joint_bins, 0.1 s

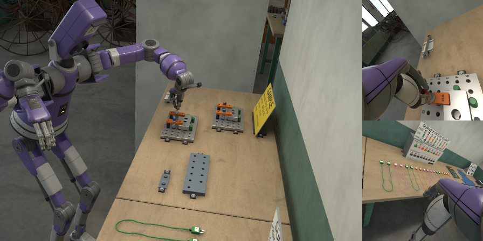R joints 137 93 -70 124 -97 101 -132, 375 -406 318, 0 0 -100, 92 -38 0, 96, tips 15 -12 123, 21 106 124, 4 106 125, -13 107 122. L joints 134 59 -119 90 91 -112 166, 436 423 110, 0 0 -100, 76 -65 0, 9, tips 16 -34 124, 24 -57 125, 6 -60 126, -10 -43 56. Torso joints 427. Base. Camera 1193 -1091 954, -38 79 -48, 88 47 7

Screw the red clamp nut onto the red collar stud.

128 128 128 128 128 128 128 255 128 128 128 128 128 128 128 128 128 128 128 128 127 128 128 128 128 129 128 0 128 128 128 128 128 128 128 128 128 128 128 128 128 128 128 128
